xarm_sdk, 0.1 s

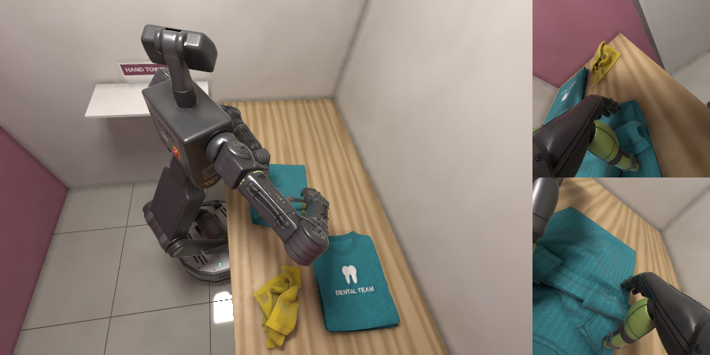R 309 -357 43, -2 0 -100, 72 69 -1, 95, tips 15 -8 124, 21 102 125, 4 102 125, -13 102 122, -27 100 105. L 154 -236 42, -1 -2 -100, 45 89 -2, 95, tips 15 8 124, 21 -102 125, 4 -102 125, -13 -102 122, -28 -100 105. Base. Camera -212 -620 1020, 40 40 -82, 77 -63 7
right.set_servo_cartesian([308.7, -357.1, 43.1, -179.3, -0.8, 133.8])
right.set_gripper_position(840)
right.move_thumb(15.0, -8.2, 123.6)
right.move_index(21.4, 101.7, 125.2)
right.move_middle(3.7, 101.7, 125.2)
right.move_ring(-12.8, 102.4, 122.0)
right.move_little(-27.4, 100.0, 104.6)
left.set_servo_cartesian([154.1, -236.3, 41.8, -178.6, 0.3, 153.5])
left.set_gripper_position(844)
left.move_thumb(14.9, 8.4, 123.7)
left.move_index(20.8, -102.1, 124.6)
left.move_middle(3.8, -101.8, 125.3)
left.move_ring(-12.7, -102.2, 121.7)
left.move_little(-27.5, -99.6, 104.8)
base.move(0.0, 0.0, 0.0)

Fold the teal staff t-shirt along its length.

right.set_servo_cartesian([307.3, -349.9, 46.9, -177.3, -1.4, 134.3])
right.set_gripper_position(850)
right.move_thumb(15.1, -12.1, 123.1)
right.move_index(21.4, 105.7, 124.2)
right.move_middle(3.7, 106.0, 124.9)
right.move_ring(-12.8, 106.9, 121.8)
right.move_little(-28.6, 104.9, 102.2)
left.set_servo_cartesian([158.5, -236.4, 42.9, -177.2, 0.2, 153.0])
left.set_gripper_position(850)
left.move_thumb(14.9, 11.8, 123.2)
left.move_index(20.7, -105.5, 124.2)
left.move_middle(3.8, -106.8, 125.0)
left.move_ring(-12.7, -107.2, 121.7)
left.move_little(-27.9, -104.1, 102.5)
base.move(0.0, 0.1, 0.0)
